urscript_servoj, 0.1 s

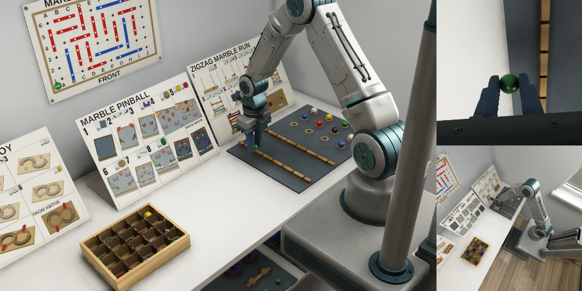R joints 13 42 6 110 -8 29 -2, 537 -67 851, 0 1 -100, 1 -100 -1, 23. Torso joints 553. Base. Camera -375 842 1741, 63 -53 -57, -67 -74 -6
servoj([0.2302, 0.7253, 0.1113, 1.9196, -0.1385, 0.5004, -0.0307])
rq_move(201)
set_torso([0.553])
set_base([0.000, 0.000, 0.0000])

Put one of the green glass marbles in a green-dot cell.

servoj([0.1319, 0.7024, 0.1197, 1.9762, -0.1502, 0.4746, 0.0886])
rq_move(254)
